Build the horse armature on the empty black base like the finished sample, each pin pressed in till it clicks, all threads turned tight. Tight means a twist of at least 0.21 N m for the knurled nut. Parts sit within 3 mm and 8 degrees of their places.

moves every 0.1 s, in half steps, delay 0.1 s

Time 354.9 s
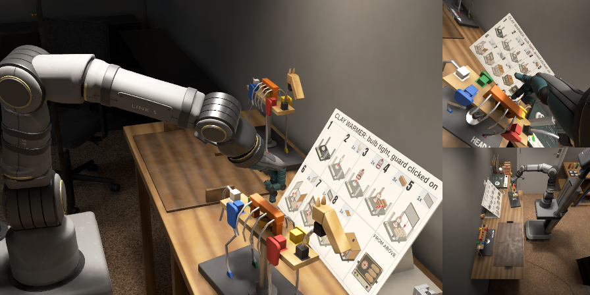C525 R522624457500600500587500550000t541574576i512555608m505537563e425564449

R511530506t486462490i497492498
R507524505t486462491
R504514501t486462490
R501498498t486462491
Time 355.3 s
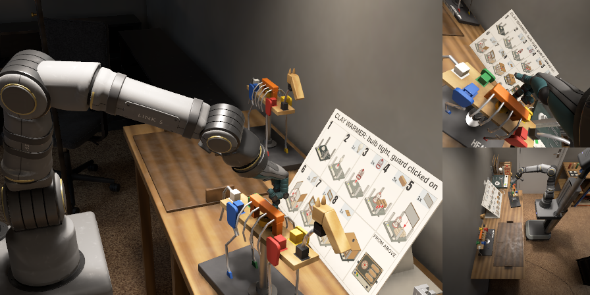C525 R524629458500600500587500550000t541574576i512554607m505537563e427565446

R495480496t485461490
R491466495t486462490
R489460494t486462490
R493458495t485461490
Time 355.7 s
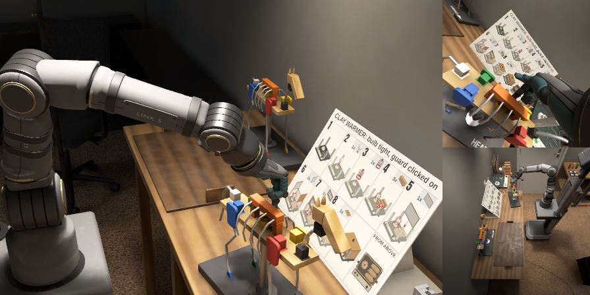C525 R523627458500600500587500550000t541574576i512554607m505537563e426564447

R496456499t485461490i497492498
R501444498t486462490i497493498
R503424497t486462491i497494499
R510414484t486462490
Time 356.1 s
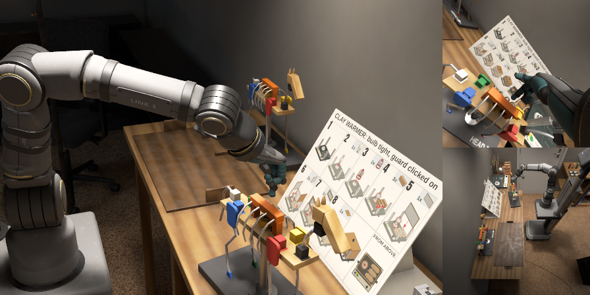C525 R522617457500600500587500550000t541574576i512553607m505537563e424563451

R523418466t485461490
R538438441t486462491
R553460417t486462491i497493498
R563478404t485461490
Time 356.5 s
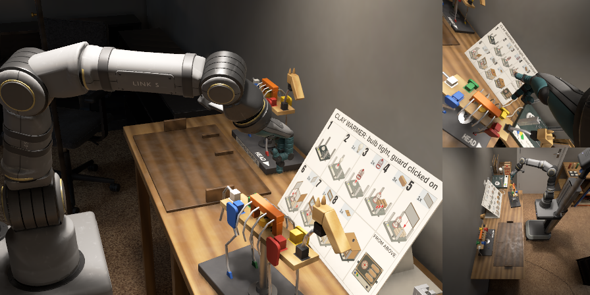C525 R525605453500600500586500550000t541574576i512555608m505537563e427565446

R569486397t486462490
R567492403t486462490
R560500409498502499500t485461490i497494499
R547508430t485461490
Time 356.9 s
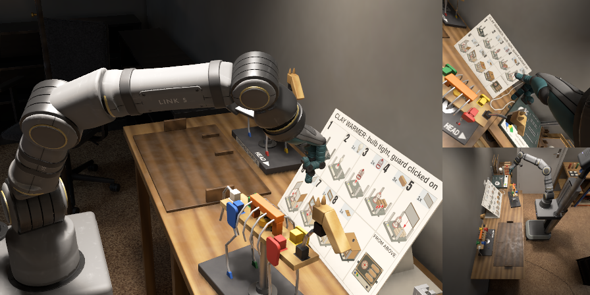C525 R538601434500600501586500550000t541574576i512553607m505537563e445578432

R529516455t485461490
R514520478t486462491i497493498
R505524491t486462490i497494499
R503526499t485461490i497494499
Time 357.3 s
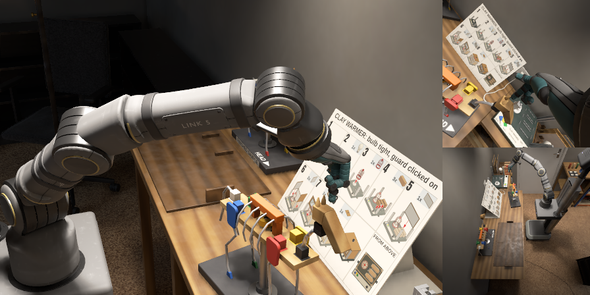C525 R543604426500600500587500550000t541574576i512554608m505537563e451582431

R502528501t486462491
R502530501t486462491i498491498
R504528501t485461490i498489498
R503522503t486463491i497488497
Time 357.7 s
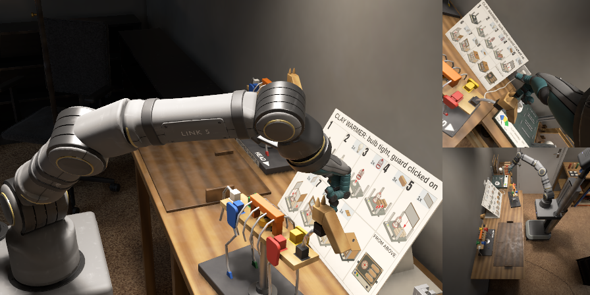C525 R543609426500600500587500550000t541574576i512556608m505537563e449582429

Rt486462490i498487497
R500498500t484461490i498486496
R496480499t484461490i498485496
R496468499t485461490i498484495
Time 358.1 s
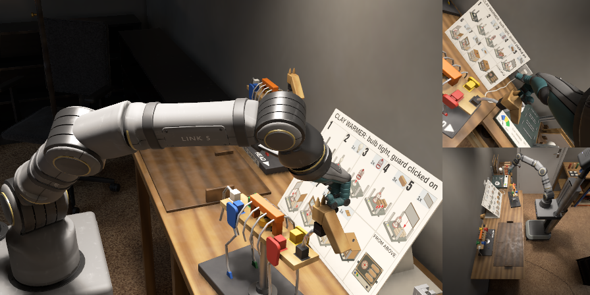C525 R544611426500600500587500550000t541574576i512553607m505537563e448582429

R494458498t486463491i500483495
R497464497t486463490i500482495
R497476497t484461490i502477492
Rt486463491i501477492
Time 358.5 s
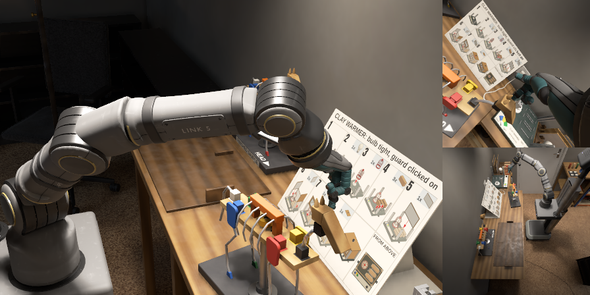C525 R543606426500600500587500550000t541574576i512551607m505537563e450582430

Rt485463491i498488496
Rt482463490i493489494
Rt483464491i495492495
Rt484465491i493501500
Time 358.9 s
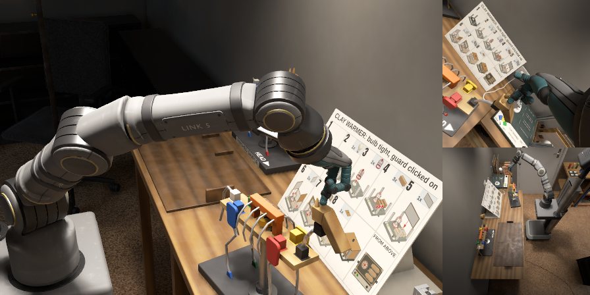C525 R543604426500600500587500550000t544573576i517539604m505537563e450582430

R499492502t481464490i491506502
R500484500t482464490
R502474501t484465491i496501500
R502472501t485464491i496497499
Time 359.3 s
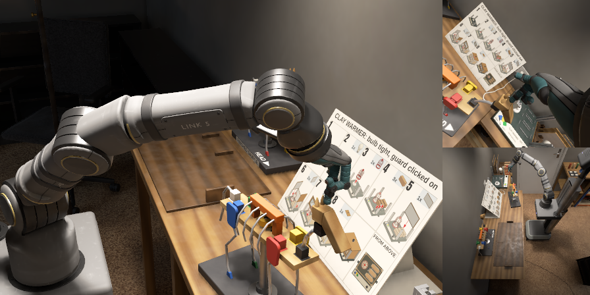C525 R543603426500600500587500550000t542574576i513545606m505537563e451582431

R502474501t485465491
R500480500t485464490
R500488500t484463490
Rt485465491
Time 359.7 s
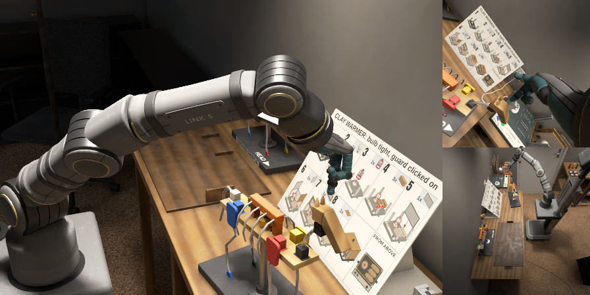C525 R543599426500600500587500550000t542574576i513548607m505537563e454584432

Rt485464491i497494498
Rt484463490
Rt484463490
Rt485464491
Rt485465491
Rt485464490
Rt485464491
Rt485464490i497494498
Rt484463490i496496498
Rt485465491i497494498
Rt485464491
Rt484463490i497493498
Rt493472499i497497499
Rt506482505
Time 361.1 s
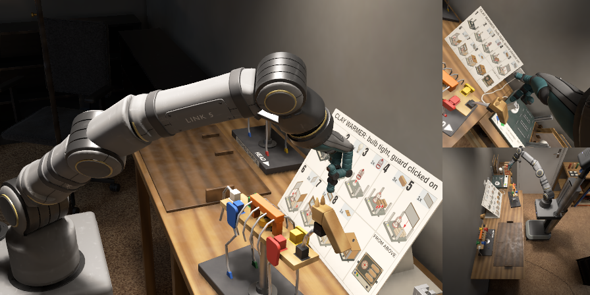C525 R543598426500600500587500550000t542574575i513547607m505537563e455584433

Rt517492503i498496499
Rt512502493i498496499
Rt517486500i498497499
Rt511473509i499498499
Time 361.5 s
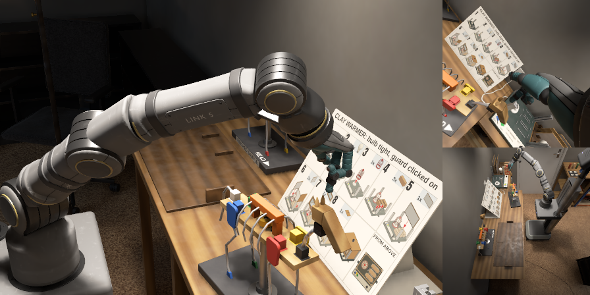C525 R543598426500600500587500550000t555570578i514545606m505537563e455584433

Rt505481508
Rt489504496
Rt481517489i499500500
Rt480517487
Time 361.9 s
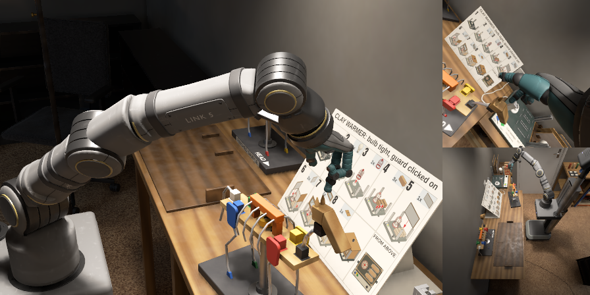C525 R543598426500600500587500550000t561554582i514543605m505537563e455584433

Rt486509490
Rt488503496
Rt491500500i500499500
Rt495500501
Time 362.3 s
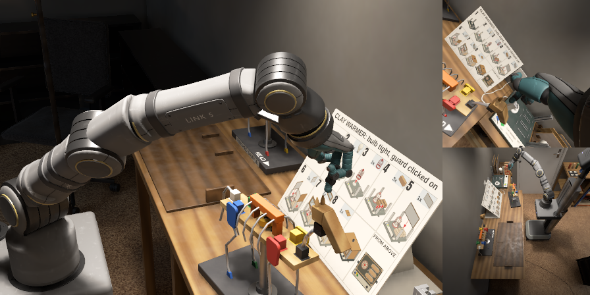C525 R543598426500600500587500550000t540570570i514543605m505537563e455584433

Rt510493507i503511502
Rt514478520i503514502
Rt512462525i503514502
Rt501458522i502515501
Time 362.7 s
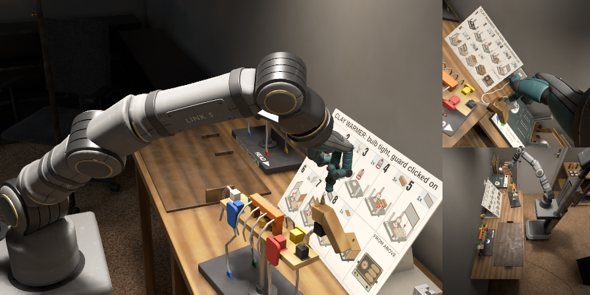C525 R543598426500600500587500550000t544564578i516548607m505537563e455584433

Rt488460515i501515501
Rt480471509i501515500
Rt476483505i501515499
Rt475493502i501512499
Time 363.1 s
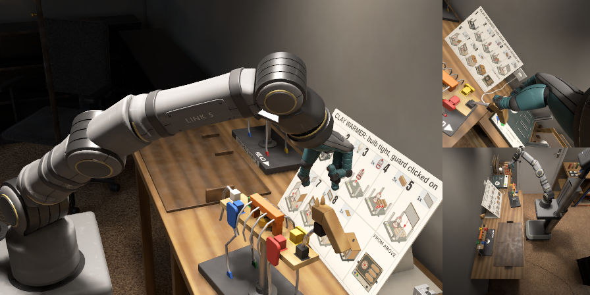C525 R543598426500600500587500550020t538518603i517562609m505537563e455584433

hold
Rt490500500
hold
hold
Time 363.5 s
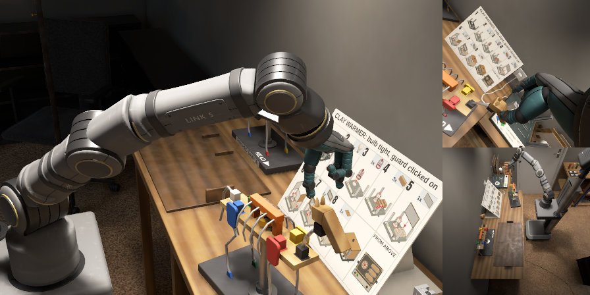C525 R543598426500600500587500550030t514511605i518570608m505537563e455584433

Rt501514493i496486500
Rt504526476i496474497
Rt505524466
Rt503512471i499488498
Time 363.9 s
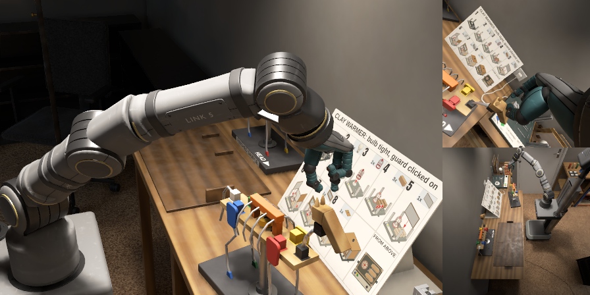C525 R543598426500600500587500550001t515531592i514551607m505537563e455584433

Rt501503484i500494498
Rt500500493
hold
Rt500500498i500499500
Ri500498500
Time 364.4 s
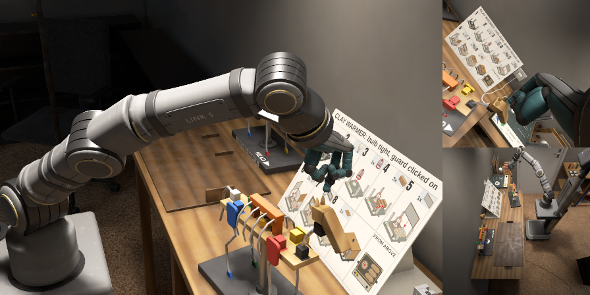C525 R543598426500600500587500550000t517537569i514540604m505537563e455584433

Ri500499500
R502504501
R501510503i500501500
R501516503
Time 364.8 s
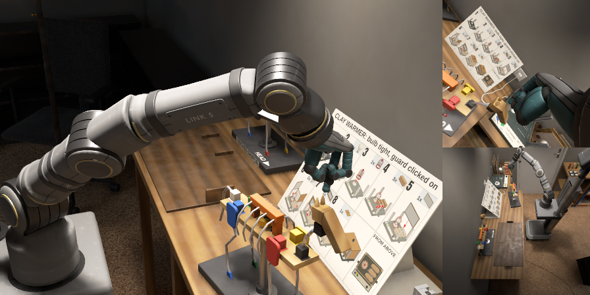C525 R543598426500600500587500550000t518537568i515540604m505537563e455584433

R501518503
R501518503501500503500
R502514501
Ri500501501
